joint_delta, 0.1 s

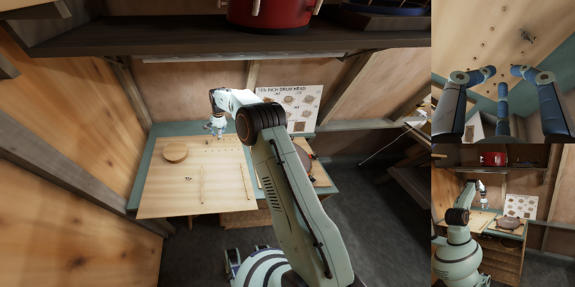R joints -12 53 55 -2 65 7, 632 138 91, -1 -1 -100, 100 10 -1, 27, tips 0 -22 147, 19 11 147, -19 10 146. Torso joints 281. Base. Head -5 50. Camera 49 203 708, 64 -6 -77, -9 -100 0

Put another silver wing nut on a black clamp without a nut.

R463549436499515406501t500500500i500501500m499500500 E500500
